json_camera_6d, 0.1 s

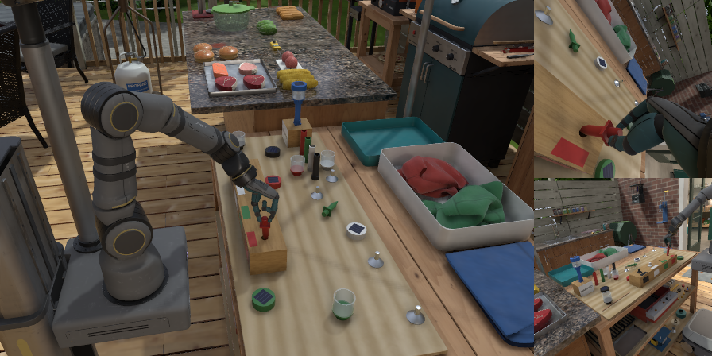R -5 104 1122, -3 94 35, 100 6 -6, 5, tips 14 26 105, 14 51 106, 5 38 53. Base. Camera 872, 0 -84 -55
{"arm": {"position": [-0.005, 0.104, 1.122], "rotation": [0.075, -0.342, 0.937, 0.997, 0.057, -0.059], "gripper": 0.005, "thumb": [0.014, 0.026, 0.105], "index": [0.014, 0.051, 0.106], "middle": [0.005, 0.038, 0.053]}, "base": [0.000, 0.000, 0.000]}

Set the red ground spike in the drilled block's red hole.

{"arm": {"position": [-0.003, 0.114, 1.146], "rotation": [0.074, -0.345, 0.936, 0.997, 0.056, -0.058], "gripper": 0.000, "thumb": [0.016, 0.038, 0.101], "index": [0.015, 0.039, 0.102], "middle": [0.005, 0.038, 0.052]}, "base": [0.000, 0.000, 0.000]}
